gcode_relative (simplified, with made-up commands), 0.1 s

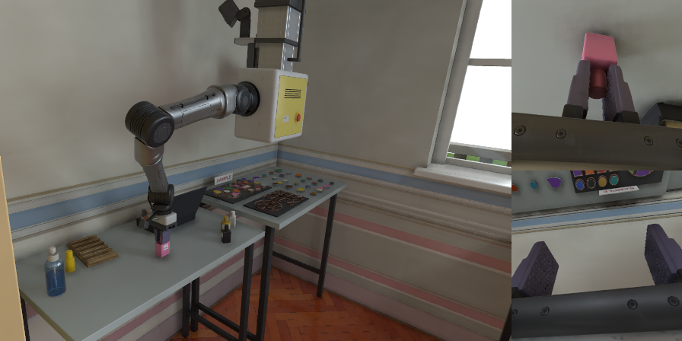R 280 -301 1419, 0 0 -100, 0 100 0, 94. L 166 453 907, 0 -1 -100, 100 -1 0, 17. Base. Camera -643 1210 1476, 48 -84 -26, -85 -52 7

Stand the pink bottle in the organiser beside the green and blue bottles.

T2 G91 G1 X13.7 Y-4.3 Z17.4 A0.0 B0.0 C0.0 S0.7
